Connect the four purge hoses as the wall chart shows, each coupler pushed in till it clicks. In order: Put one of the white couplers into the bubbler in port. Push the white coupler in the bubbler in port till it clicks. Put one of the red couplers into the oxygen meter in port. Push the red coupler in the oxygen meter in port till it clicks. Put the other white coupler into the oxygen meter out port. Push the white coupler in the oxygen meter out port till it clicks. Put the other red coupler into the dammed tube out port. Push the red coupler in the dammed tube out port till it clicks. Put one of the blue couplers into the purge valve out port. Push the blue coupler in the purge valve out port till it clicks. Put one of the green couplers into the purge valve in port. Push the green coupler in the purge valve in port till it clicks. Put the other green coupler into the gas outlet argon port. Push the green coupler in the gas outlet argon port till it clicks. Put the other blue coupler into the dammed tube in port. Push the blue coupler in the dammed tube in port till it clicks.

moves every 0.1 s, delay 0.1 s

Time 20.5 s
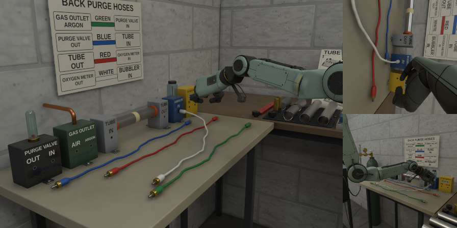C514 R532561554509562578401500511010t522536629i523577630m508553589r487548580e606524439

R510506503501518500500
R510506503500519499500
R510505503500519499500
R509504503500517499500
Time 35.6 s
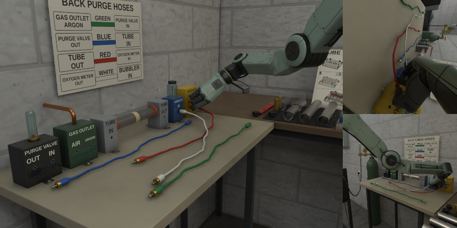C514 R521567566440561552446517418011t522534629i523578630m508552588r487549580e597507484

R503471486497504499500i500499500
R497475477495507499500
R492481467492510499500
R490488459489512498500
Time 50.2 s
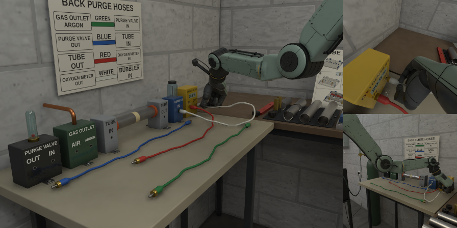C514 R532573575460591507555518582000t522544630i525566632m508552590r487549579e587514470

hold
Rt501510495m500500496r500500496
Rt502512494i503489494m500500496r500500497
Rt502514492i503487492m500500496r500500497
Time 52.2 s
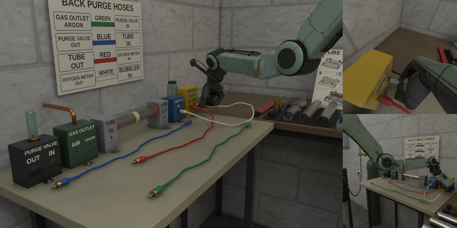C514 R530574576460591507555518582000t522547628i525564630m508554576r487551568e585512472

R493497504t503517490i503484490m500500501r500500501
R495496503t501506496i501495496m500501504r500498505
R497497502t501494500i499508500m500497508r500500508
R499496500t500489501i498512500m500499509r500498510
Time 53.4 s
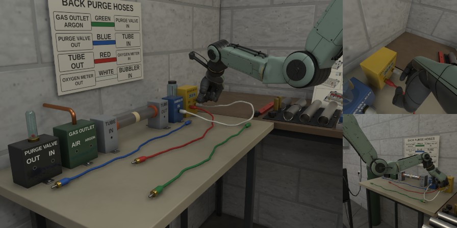C514 R524564559460592503539514591010t522536629i523577631m508552589r487548580e590520459

R479494453501484499500
R478495453501484500500
R478495453501484500500
R479496453501484500500
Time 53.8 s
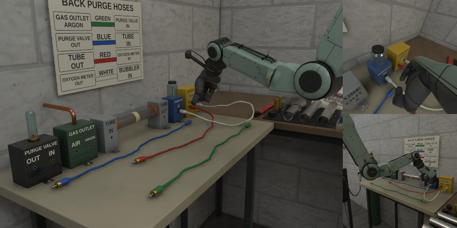C514 R515561538461592496517512598010t522536629i523577631m508552589r487548580e593526448

R479497453502484500500
R478499453502484500500
R478500453501484501500
R479501453501484501500
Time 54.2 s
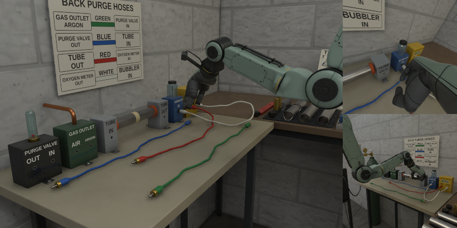C514 R506560517463593490493508599010t522536629i523577631m508552589r487548580e597529439

R479502453501484501500
R479503453501484501500
R479505453501484501500
R478506453501485501500
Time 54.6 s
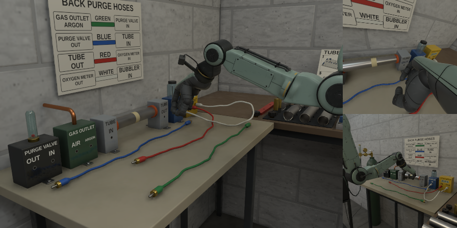C514 R498561499465593485473505596010t522536629i523577631m508552589r487548580e599530434

R478508454501485501500
R479510454501484501500
R479511454501484501500
R480512455501485501500
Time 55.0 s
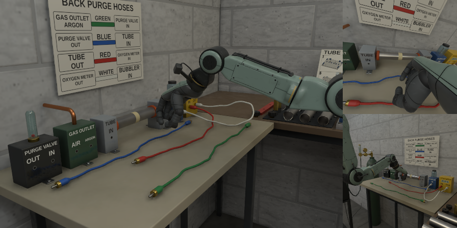C514 R489565478469593480451503587010t522536629i523577631m508552589r487548580e601531429

R481514457500486502500
R482514461500487502500
R486511471500490501500
R491507481500494501500
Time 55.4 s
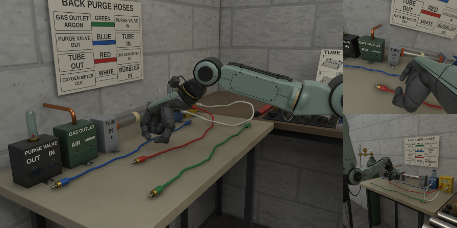C514 R481571460472593475434501576010t522536629i523577631m508552589r487548580e601531427

R496504491500497501500
hold
hold
hold
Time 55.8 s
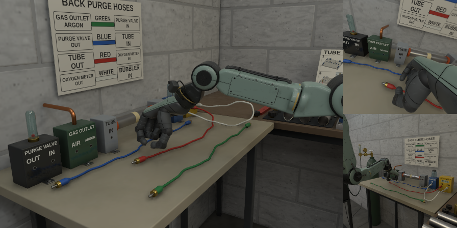C514 R479572456473593474431500573010t522536629i523577631m508552589r487548580e600531426

R496503497500499500500
R491508493
R488512490500498500500
R487515489
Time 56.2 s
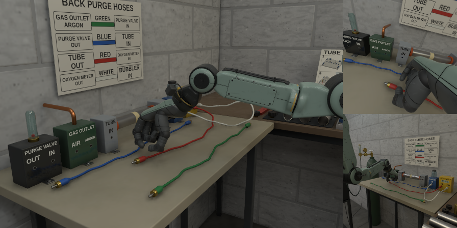C514 R476575453473593474430500571010t522536629i523577631m508552589r487548580e598530426

R492516493500499500500
R497515497
R499510499
R500505500
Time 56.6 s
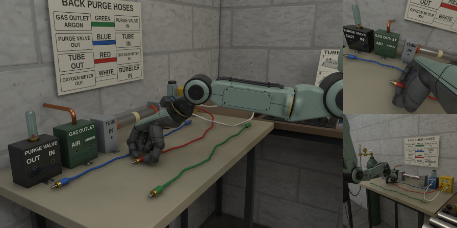C514 R473582451474593474429500571010t522536629i523577631m508552589r487548580e596530426

R500502500
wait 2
Rt500502500i501496500
Rt500504500i501495500
Ri501495500
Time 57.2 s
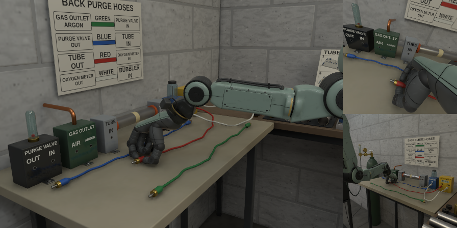C514 R473582451474593474429500571009t522536628i524576631m508552589r487548580e596530426

Ri500495500
Ri500495500
Rt500499500i500498499
Rt500504497i501495496m500500497r500501497
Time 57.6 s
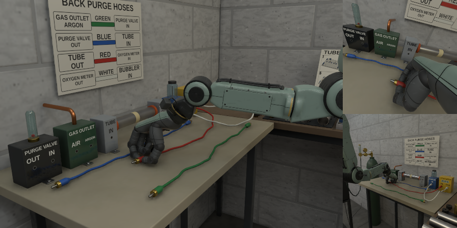C514 R473582451473593474429500571003t523539629i524571631m508552589r487548580e596530426

Rt501510495i502491494m500500496r500500496
R501500500t501511495i502490495
R500497500t500508497i501492497m500500496r500500497
R500491502t500504499i500496499m500500496r500500497
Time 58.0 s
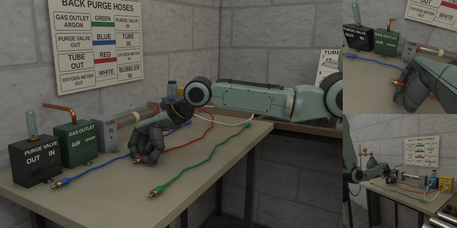C514 R474582451474593474429500571001t523540627i525569629m508553586r487548576e596530426

R501483503500502500500m500500496r500500497
R504473507500504500500m500500496r500501497
R506463511500507500500m500500496r500501497
R507457516500510500500t501506498i501494498r500501497
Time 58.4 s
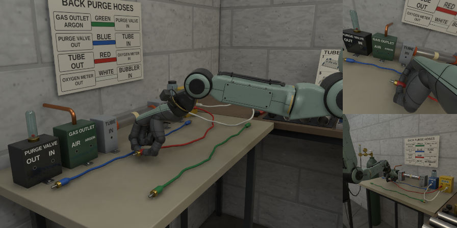C514 R474575453472593474432500573002t522540628i524569630m508553581r487549572e597530426

R509454519500512500500t501507497i501493497m500501497r500501497
R510454522500513499500t501509497i501492496
R511455524500514499500t502510496i502491495m500501498r500501498
R513457525500515499500t502511495i502490494r500502499
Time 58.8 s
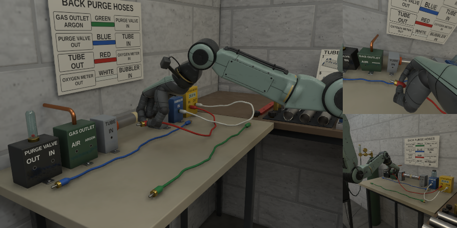C514 R478553462468593480448500585002t522540628i524569630m508554576r487550569e594529428

R515460527500516499500t502511495i502489494
R516464529500517499500t501513495i502487494
R516470531500518498500
R516476531501518498500
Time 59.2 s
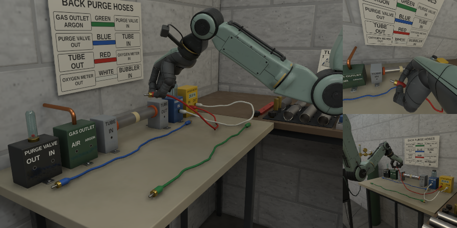C514 R485536475464593488470500595002t522540628i524569630m508554576r487552568e588528431

R517484532501518499500
R517492532500519499500
R516500531500519499500
R516508532501519499500
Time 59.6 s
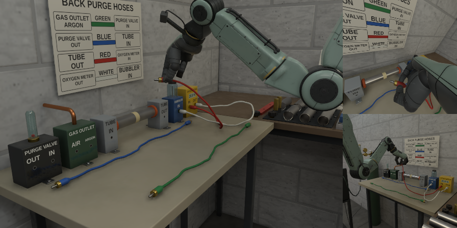C514 R491530487463593497494501600001t522541628i524568631m508554576r487552568e586526433

R515515532501518499500
R514523531500518499500
R513530530500518499500
R511535529501518499500
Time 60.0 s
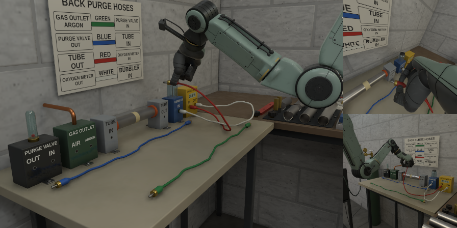C514 R499538503465593508525501597001t522541628i524568631m508554576r487552568e585526436

R510540528501517499500
R508544526500516499500t503513494
R506546524500515499500
R502543522501513500500
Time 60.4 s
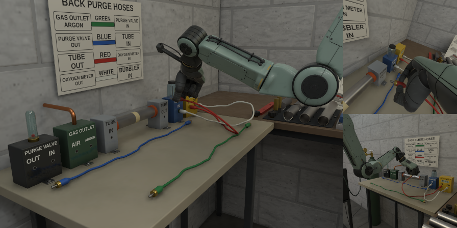C514 R503554514469594516546500589001t522540628i524568631m508554576r487552568e584525438

R498538520501510500500
R493528517500506500500
R489516513500503500500
R489507509
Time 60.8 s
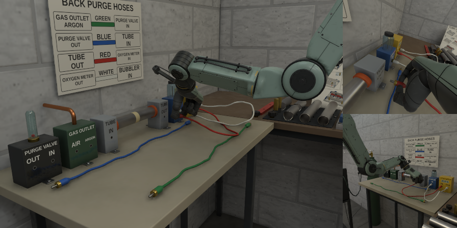C514 R502570523472594521559500581002t522540628i524568631m508554576r487552568e579522443

R492502505
R496501502500500500500
Rt502509496i502491495r500500499
Rt501506498i501495498
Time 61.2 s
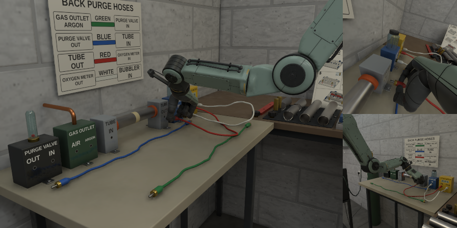C514 R499573526472594521560500580002t522540628i524568631m508554576r487552568e574519445

Ri501495497
hold
Rt501506497i501494497
hold
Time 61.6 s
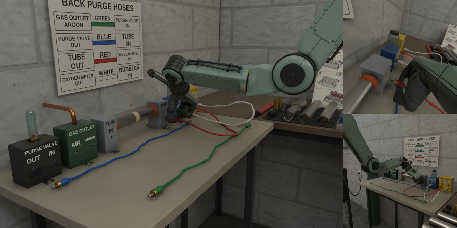C514 R498573526472594521560500580002t523540629i524569631m508554576r487552567e574519445

hold
hold
hold
R497499502500499500500
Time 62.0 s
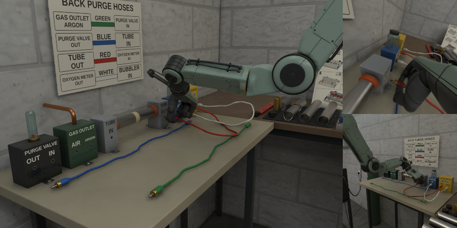C514 R498573526472594521560500580002t523540628i524569631m508554576r487552567e574519445

R495499503500498500500
R494499504500498500500
R494500504500498500500
R495500503
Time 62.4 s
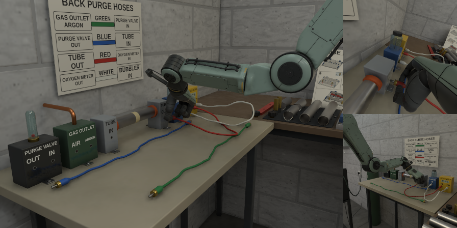C514 R496572528472594520558500582002t523540628i524569631m508554576r487552567e573518446

R497500502
R498499502
Ri501493497
Rt501508497i501492496r500500501
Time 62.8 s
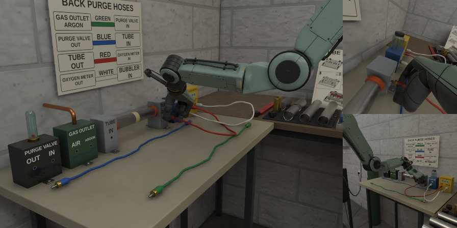C514 R495572528472594520557500582002t523540628i524569631m508554576r487552567e572517447

Rt502510496i502491495
Rt502511495i502489494
R497500501t502513494i502488493
R496500502i502487493
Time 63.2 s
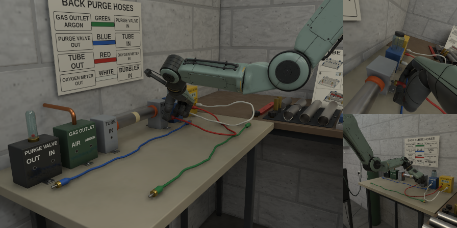C514 R495572528471594520557500582002t522540628i524569631m508554576r487552568e572517447

R495499503
R495499503
hold
hold
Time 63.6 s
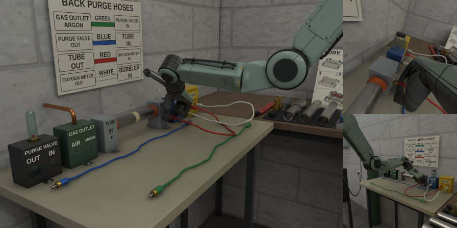C514 R494572529472594520558500582001t522541628i524569630m508554576r487552568e571517448

Rt502509496i502490495
R499500500t501503499i501496499
R501500499t500499500i499500500
R504501497i500501500
R508502495500499501500t500500499
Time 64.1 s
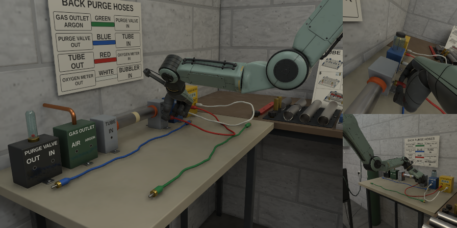C514 R494572529471594520557500582004t522539629i524570631m508554576r487552568e572517447

R512502493501498501500t500500499i500501499
R512501493501499501500t500498499i500502499
R509502494501499501500t500498500
Rt500499501i500503500m500499506r500498505
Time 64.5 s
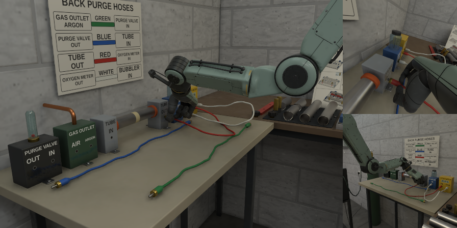C514 R499573526469593521556500583006t522538627i524572630m508554576r487552568e578521444

Rt500501501m500499507r500497508
Rm500500507r500497508
Rm500500507r500499506
R501499500t500502500i500499500m500500507r500499505
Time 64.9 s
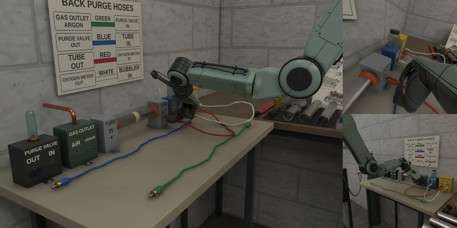C514 R499573526469593521555500583006t522538628i524574630m508553582r487549575e578521443

Rt500505500i500495500
R500500500
Ri500495500
Rt500503500i500495500
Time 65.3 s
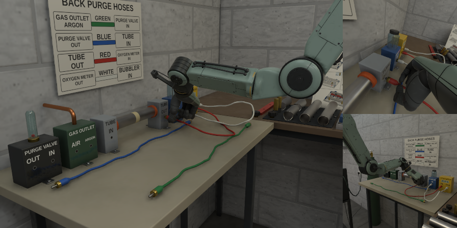C514 R499573526469593521555500583000t522542628i524570630m508553589r487548580e578521443

Ri500495500
Rt500503500i500495500
Rt501504500i501495500
Rt500505500i501495499
